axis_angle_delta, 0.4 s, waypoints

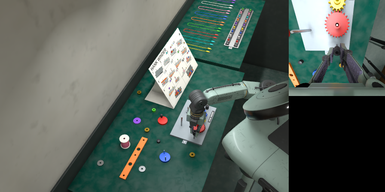R 504 -3 76, 0 0 -100, -89 -46 0, 17. Base. Camera -140 713 1361, 57 -38 -73, -60 -80 -6

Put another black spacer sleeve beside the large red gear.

position: 0.0 0.0 -0.6; rotation: 0.03 -0.07 1.00 0.5; gripper: 0.0
base: 0.0 0.0 0.0
